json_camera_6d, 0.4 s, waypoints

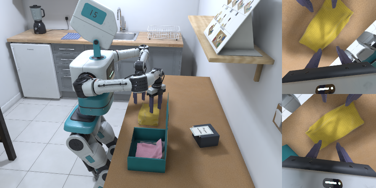R 96 100 1515, -1 89 46, 74 -30 60, 64. L -11 44 1619, -1 88 47, -74 31 -60, 64. Base. Camera 1673, 0 -88 -47
{"right": {"position": [0.096, 0.100, 1.515], "rotation": [-0.674, -0.351, 0.650, 0.739, -0.304, 0.602], "gripper": 0.064}, "left": {"position": [-0.011, 0.044, 1.619], "rotation": [0.673, 0.351, -0.651, -0.739, 0.313, -0.596], "gripper": 0.064}, "base": [0.000, 0.000, 0.000]}

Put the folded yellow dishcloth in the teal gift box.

{"right": {"position": [0.116, 0.094, 1.550], "rotation": [-0.926, -0.181, 0.330, 0.377, -0.430, 0.820], "gripper": 0.064}, "left": {"position": [-0.004, 0.071, 1.593], "rotation": [0.926, 0.181, -0.332, -0.378, 0.433, -0.819], "gripper": 0.064}, "base": [0.000, 0.000, 0.000]}
